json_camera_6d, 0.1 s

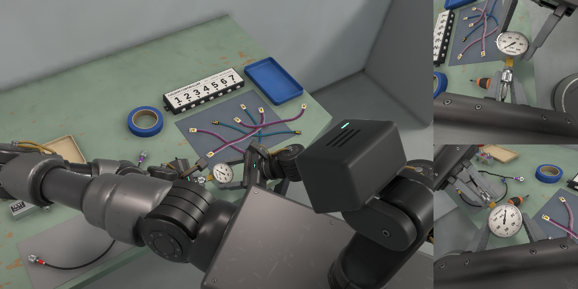R 20 83 1247, -85 18 50, 11 -87 49, 62. L -49 99 1228, 38 4 92, 31 93 -17, 19. Camera 1124, 6 -62 -78
{"right": {"position": [0.020, 0.083, 1.247], "rotation": [-0.521, -0.465, -0.715, 0.106, -0.867, 0.487], "gripper": 0.062}, "left": {"position": [-0.049, 0.099, 1.228], "rotation": [0.869, -0.355, -0.345, 0.314, 0.934, -0.171], "gripper": 0.019}}

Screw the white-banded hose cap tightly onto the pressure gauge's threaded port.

{"right": {"position": [0.019, 0.080, 1.247], "rotation": [-0.516, -0.484, -0.707, 0.127, -0.859, 0.495], "gripper": 0.052}, "left": {"position": [-0.049, 0.100, 1.227], "rotation": [0.868, -0.351, -0.350, 0.314, 0.936, -0.161], "gripper": 0.031}}
